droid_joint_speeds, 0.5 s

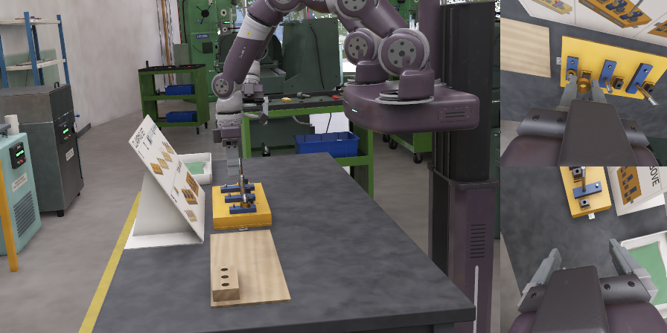R joints 37 27 40 77 31 55 -149, 411 -338 202, 7 48 -87, 100 -3 6, 94. L joints -21 39 29 79 0 32 24, 467 31 140, 0 0 -100, 4 -100 0, 27. Torso joints 823. Base. Camera 445 1486 506, -2 -97 -24, -100 3 -6

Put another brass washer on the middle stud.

[0.00, 0.00, 0.00, 0.00, 0.00, 0.00, 0.00, 0.00, -0.29, 0.11, -0.03, -0.11, 0.00, 0.03, 0.28, 0.80, 0.000, 0.000, 0.000, 0.000]
